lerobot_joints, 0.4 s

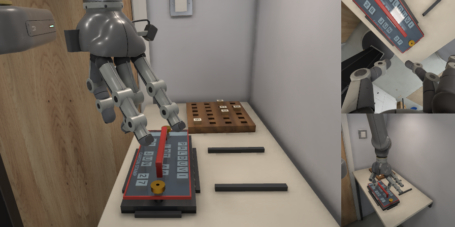R joints 14 20 -19 147 21 18 -3, 314 -157 189, 0 0 -100, 55 -84 0, 37, tips 0 -31 176, 30 125 157, 0 29 178, -30 125 157. Torso joints 950. Camera 347 -590 354, 13 92 -36, 99 -16 -4
{"j1.pos": 13.8, "j2.pos": 20.3, "j3.pos": -18.7, "j4.pos": 146.7, "j5.pos": 20.7, "j6.pos": 17.9, "j7.pos": -3.5, "grip.pos": 24, "thumb_x.pos": 0.0, "thumb_y.pos": -31.1, "thumb_z.pos": 175.6, "index_x.pos": 30.3, "index_y.pos": 124.6, "index_z.pos": 157.1, "middle_x.pos": 0.0, "middle_y.pos": 29.0, "middle_z.pos": 178.2, "ring_x.pos": -30.3, "ring_y.pos": 124.5, "ring_z.pos": 157.2, "t1.pos": 949.6}

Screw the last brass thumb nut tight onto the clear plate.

{"done": true}
